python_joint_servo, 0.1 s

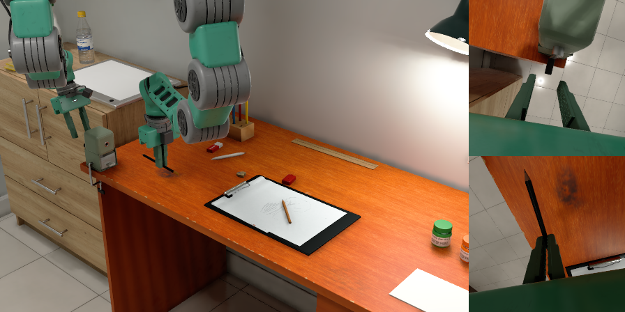R joints -50 -17 44 59 148 104 128, 277 99 69, 0 1 -100, 94 -34 0, 6. L joints 38 -13 56 37 152 118 -3, 344 444 72, -8 -33 -94, -97 25 0, 40. Torso joints 424. Base. Camera -1172 -919 998, 79 42 -45, 47 -88 -1
right.servo_j([-0.878, -0.294, 0.765, 1.031, 2.579, 1.808, 2.226])
right.gripper.move(0.006)
left.servo_j([0.668, -0.227, 0.970, 0.647, 2.660, 2.053, -0.050])
left.gripper.move(0.040)
torso.move(0.424)
base.move(0.000, 0.000, 0.000)

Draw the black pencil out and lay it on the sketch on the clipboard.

right.servo_j([-0.785, -0.444, 0.795, 1.149, 2.572, 1.817, 2.191])
right.gripper.move(0.000)
left.servo_j([0.685, -0.250, 1.062, 0.659, 2.584, 2.180, -0.123])
left.gripper.move(0.080)
